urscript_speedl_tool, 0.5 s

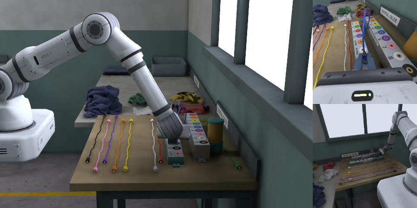R 74 498 1340, 13 48 87, 99 0 -15, 13. Camera 1420, 0 27 96, 100 0 0

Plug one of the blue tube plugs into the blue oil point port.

speedl(in_tool([-0.017, 0.001, 0.013, 0.00, -0.01, 0.00]), a=5)
rq_move(255)
